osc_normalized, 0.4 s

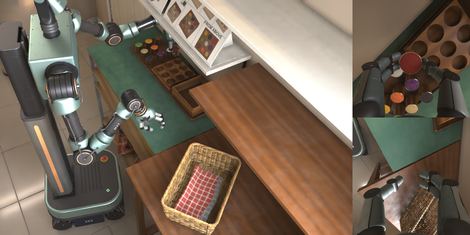R 428 -248 173, 43 7 -90, 90 0 43, 33, tips 0 -26 145, 12 25 147, -12 25 146. L 657 368 96, 20 -11 -97, -47 -88 0, 38, tips 0 28 145, 12 -28 146, -12 -28 147. Base. Camera 247 -1308 1484, 16 63 -76, 97 -22 3

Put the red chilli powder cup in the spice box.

[0.000, 0.000, 0.000, 0.000, 0.000, 0.000, 0.47, 0.000, 0.000, 0.000, 0.000, 0.000, 0.000, 0.000, 0.000, 0.000, 0.095, -0.287, -0.002, 0.000, 0.003, 0.029, 0.63, 0.000, 0.000, 0.000, 0.000, 0.000, 0.000, 0.000, 0.000, 0.000, 0.000, 0.000, 0.000]
